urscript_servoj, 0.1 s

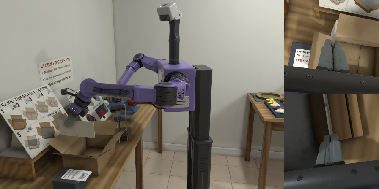R joints 111 58 40 117 112 43 -73, 402 -155 89, -8 54 -84, 100 4 -7, 2. L joints 115 75 67 102 71 66 -4, 597 366 279, 56 -15 -82, -26 -97 0, 6. Torso joints 794. Base. Camera 285 1464 705, -3 -96 -26, -100 4 -2
servoj([1.9392, 1.0073, 0.6956, 2.0443, 1.9594, 0.7476, -1.2794]) # right
rq_move(250) # right
servoj([2.0132, 1.3048, 1.1774, 1.7837, 1.2415, 1.1502, -0.0754]) # left
rq_move(238) # left
set_torso([0.794])
set_base([0.000, 0.000, 0.0000])

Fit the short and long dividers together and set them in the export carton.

servoj([2.0646, 1.0842, 0.6873, 2.0852, 1.9434, 0.8803, -1.3054]) # right
rq_move(255) # right
servoj([2.0136, 1.3056, 1.1775, 1.7847, 1.2410, 1.1506, -0.0752]) # left
rq_move(245) # left
